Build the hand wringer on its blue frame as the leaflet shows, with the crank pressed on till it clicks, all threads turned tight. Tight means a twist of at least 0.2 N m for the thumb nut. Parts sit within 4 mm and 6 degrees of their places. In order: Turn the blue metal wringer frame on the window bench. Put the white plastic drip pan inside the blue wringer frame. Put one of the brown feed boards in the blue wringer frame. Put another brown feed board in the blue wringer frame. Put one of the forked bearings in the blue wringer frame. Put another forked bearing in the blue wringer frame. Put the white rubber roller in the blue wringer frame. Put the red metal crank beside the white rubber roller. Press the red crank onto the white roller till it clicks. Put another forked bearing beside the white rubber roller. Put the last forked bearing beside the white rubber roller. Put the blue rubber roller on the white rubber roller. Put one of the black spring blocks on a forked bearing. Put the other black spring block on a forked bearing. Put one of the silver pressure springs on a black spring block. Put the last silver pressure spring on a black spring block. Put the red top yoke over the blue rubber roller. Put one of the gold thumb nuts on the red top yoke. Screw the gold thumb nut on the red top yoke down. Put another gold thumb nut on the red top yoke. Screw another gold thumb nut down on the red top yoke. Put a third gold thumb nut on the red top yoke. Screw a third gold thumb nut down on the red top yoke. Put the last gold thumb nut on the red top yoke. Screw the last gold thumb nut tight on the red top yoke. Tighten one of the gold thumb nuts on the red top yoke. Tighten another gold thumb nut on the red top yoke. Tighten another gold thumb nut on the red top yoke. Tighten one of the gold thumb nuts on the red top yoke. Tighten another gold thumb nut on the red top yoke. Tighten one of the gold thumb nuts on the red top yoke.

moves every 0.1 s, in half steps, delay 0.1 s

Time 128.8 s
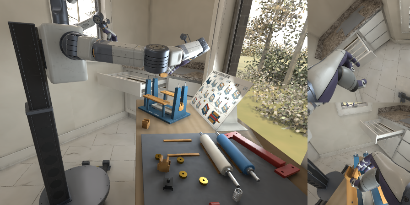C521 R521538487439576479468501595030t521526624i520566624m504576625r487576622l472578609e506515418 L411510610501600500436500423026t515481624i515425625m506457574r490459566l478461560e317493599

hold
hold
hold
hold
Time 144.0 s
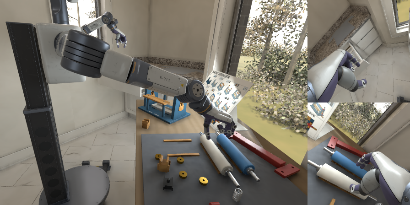C521 R566583384518598502598482510056t515511624i524582626m506582625r490540566l479539560e462510355 L435510601500600500424500435026t515481624i515425625m506457574r490459566l478461560e341493607

R500524500
hold
hold
hold
R500520497
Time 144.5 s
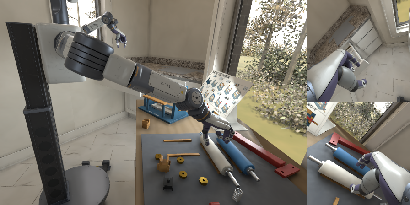C521 R566586384518598502598482510056t515511624i524582626m506582625r490540566l479539560e463511356 L435510601500600500424500435026t515481624i515425625m506457574r490459566l478461560e341493607

R499538496500502500500
R499552496
R500550500
R500546500
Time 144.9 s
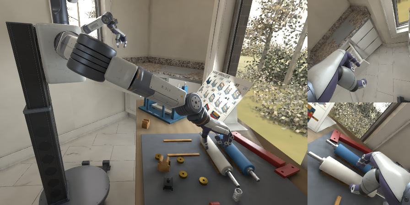C521 R566593384518598502598482510056t515511624i524582626m506582625r490540566l479539560e465513357 L435510601500600500424500435026t515481624i515425625m506457574r490459566l478461560e341493607

R500540500
R500526500
hold
hold
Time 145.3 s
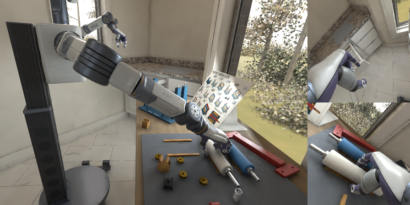C521 R566600384518598502598482510056t515511624i524582626m506582625r490540566l479539560e467514359 L435510601500600500424500435026t515481624i515425625m506457574r490459566l478461560e341493607

hold
Rt500505500i500495500m500495500
hold
Rt500505500i500495500m500495500
Rt500504500i500495500m501495500
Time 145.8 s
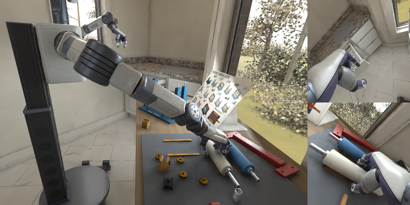C521 R566600384518598501598482510047t516516624i524578626m506577625r490540566l479539560e467515359 L435510601500600500424500435026t515481624i515425625m506457574r490459566l478461560e341493607

Rt499504500i500495500m501495500
Rt499504500i500495500m500495500
Rt500504500i500494500m500495500
Rt500506499i500497499m500497499r500500499
Rt501519496i499491498m500492497r500500497l500500498
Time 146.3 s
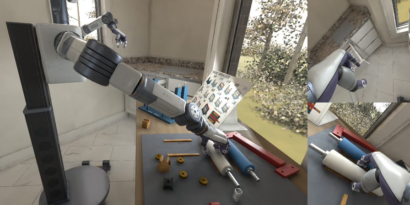C521 R566600384518598501598482510039t515518625i524572626m507572626r490540566l479539560e467514359 L435510601500600500424500435026t515481624i515425625m506457574r490459566l478461560e341493607

Rt503532491i498485496m499486495l501500497
R500494500t503535488i498483495m499484494r500500497
R500480500t503535488i498482495m499482494r500500497l501501497
R500464500i498481495r500500497
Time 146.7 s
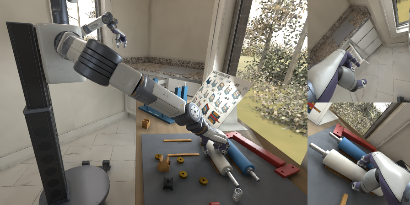C521 R566600384517598501598483509036t515521624i523571625m506572625r490540562l479539556e467514358 L435510601500600500424500435026t515481624i515425625m506457574r490459566l478461560e341493607

R500448500r500500497l500500498
R498442501r500500497l500500498
R498446501
R498462501t503535488r500501497l500501498
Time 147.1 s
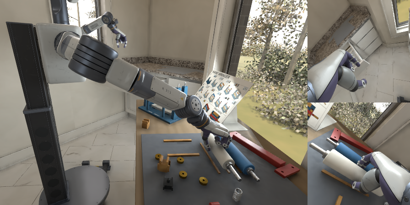C521 R566591384518598501598482509035t515521624i523571625m506571625r490540559l479540553e464512356 L435510601500600500424500435026t515481624i515425625m506457574r490459566l478461560e341493607

R498480501
hold
Rr500501499l500501499
hold
hold
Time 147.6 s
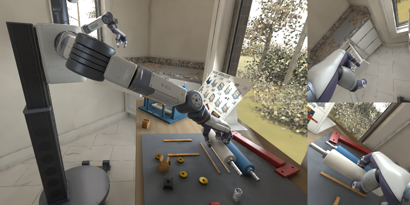C521 R566589384518598501598482509035t515521624i523571625m506571625r490541557l478542551e463511356 L435510601500600500424500435026t515481624i515425625m506457574r490459566l478461560e341493607

Rr499501499
R500482500
R500458500
R498426501
R497398500
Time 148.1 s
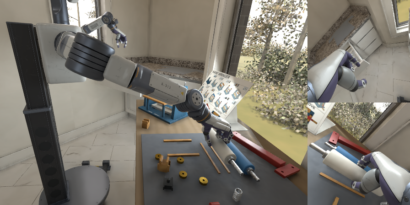C521 R567585383518598501598482509035t515521624i523571625m506571625r490542556l478542551e461510355 L435510601500600500424500435026t515481624i515425625m506457574r490459566l478461560e341493607

R497378503
R498372501
R497372505498498501500
R495374512
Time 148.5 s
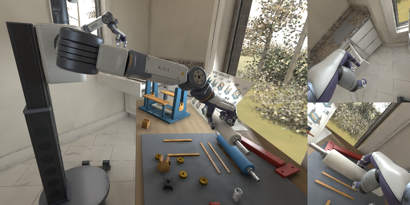C521 R566563384518598501598482509035t515521624i523571625m506571625r490542556l478542551e457507352 L435510601500600500424500435026t515481624i515425625m506457574r490459566l478461560e341493607

R489380527500494500500
R478392549500492500500
R468412575500488500500
R462438596500484500500
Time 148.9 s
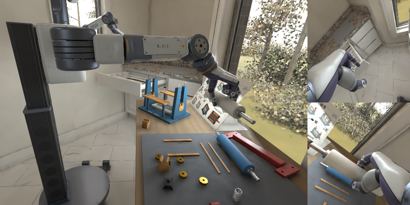C521 R564542390517598502598483513035t515521624i523571625m506571625r490542556l478542551e456506352 L435510601500600500424500435026t515481624i515425625m506457574r490459566l478461560e341493607

R457464608500482500500
R455482612500480500500
R453492613500480500500
R455496615500480500500
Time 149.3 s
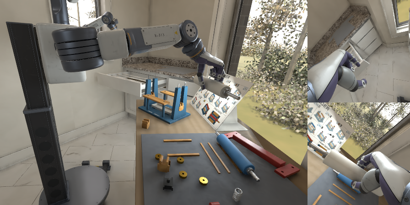C521 R556536410517598503595482525035t515521624i523571625m506571625r490542556l478542551e459506353 L435510601500600500424500435026t515481624i515425625m506457574r490459566l478461560e341493607

R453496616500480500500
R453496616500480500500
R453496613500480500500
R453496613500480500500e544506531 Le500502500
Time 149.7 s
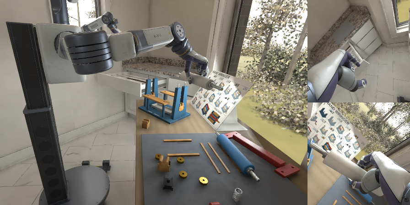C521 R548536431517598505591482537035t515521624i523571625m506571625r490542556l478542551e466508358 L435510601500600500424500435026t515481624i515425625m506457574r490459566l478461560e341493607

R453496613500480500500e549504537
R453494613502480499500e550502542
R452496615501480502500e555506548
R452496615501482502500
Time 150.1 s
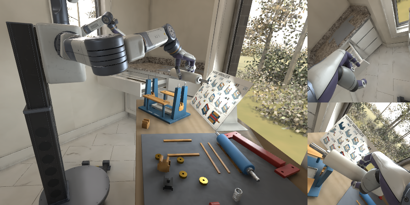C521 R539537453516598508586482548035t515521624i523571625m506571625r490542556l478542551e475509365 L435510601500600500424500435026t515481624i515425625m506457574r490459566l478461560e342493607

R453496613500482500500
R453496613500480500500
R455502612500480500500
R455510612500480500500
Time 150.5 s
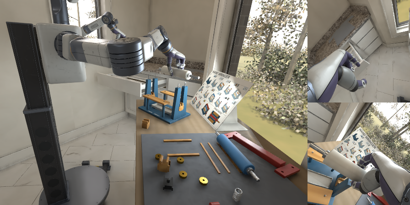C521 R531537475515598510579482559035t515521624i523571625m506571625r490542556l478542551e486511378 L435510601500600500424500435026t515481624i515425625m506457574r490459566l478461560e342493607

R459534601502482499500e541514569
R466562582502486499500e529522554
R476592553500492500500e515532534
R488610526500496500500e503544513
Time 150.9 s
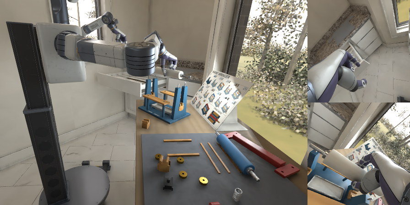C521 R524545493514598511572482567035t515521624i523571625m506571625r490542556l478542551e493516389 L435510602500600500424500435026t515481624i515425625m506457574r490459566l478461560e341493607

R495614507e494546502
R497610500e491546495
R497594500e492538496
R497572500e494528499
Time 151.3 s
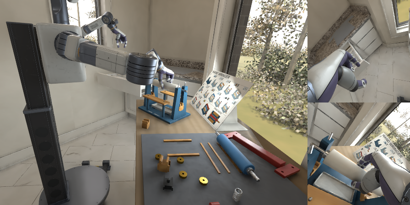C521 R523567495514598511572482567035t515521624i523571625m506571625r490542556l478542551e491524389 L435510601500600500424500435026t515481624i515425625m506457574r490459566l478461560e342493607

R498542501
R497518500
hold
hold
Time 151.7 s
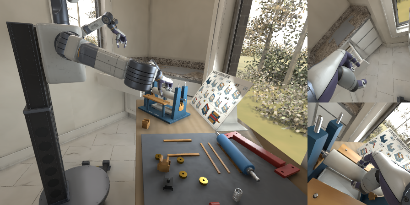C521 R523576495514598511572482567035t515521624i523571625m506571625r490542556l478542551e491527390 L435510601500600500424500435026t515481624i515425625m506457574r490459566l478461560e342493607

hold
R500494500
R500492500
hold
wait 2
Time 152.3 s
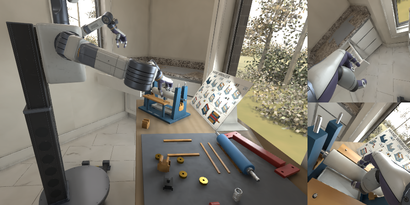C521 R523575495514598511572482567035t515521624i523571625m506571625r490542556l478542551e491527390 L435510601500600500424500435026t515481624i515425625m506457574r490459566l478461560e342493607

R499502498
R500508497
R500514497t502535488i499482495m499482493r500501500
R499514498
R497514500
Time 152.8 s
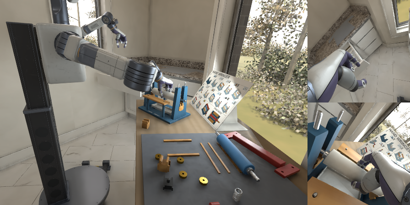C521 R523577495514598511572482567035t515521624i524571625m506571625r490542556l478542551e491528390 L435510601500600500424500435026t515481624i515425625m506457574r490459566l478461560e342493607

R498512501
R500512500
R499514498
R499514498
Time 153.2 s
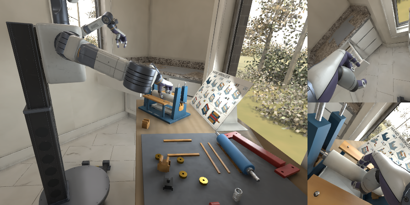C521 R523581495514598511572482567035t514521624i524571625m506571625r490543556l478542551e490529390 L435510601500600500424500435026t515481624i515425625m506457574r490459566l478461560e342493607

R499512498
R498506501
hold
hold
